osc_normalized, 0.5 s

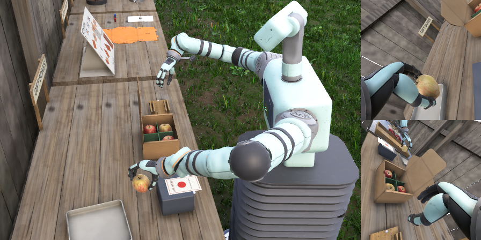R 488 -370 181, 15 21 -97, 55 79 26, 40, tips 13 13 104, 17 66 106, 3 66 105. L 533 223 147, 34 -3 -94, -83 45 -32, 52, tips 13 -6 105, 18 -71 105, 3 -70 105. Base. Camera 399 1135 1008, 1 -83 -56, -100 -2 1

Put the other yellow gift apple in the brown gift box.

[0.000, 0.000, 0.000, 0.000, 0.000, 0.000, 0.00, 0.000, 0.000, 0.000, 0.000, 0.000, 0.000, 0.000, 0.000, 0.000, -0.277, -0.665, 0.093, 0.009, 0.047, -0.291, 0.09, 0.000, 0.000, 0.000, 0.000, 0.000, 0.000, 0.000, 0.000, 0.000, 0.000, 0.000, 0.000]
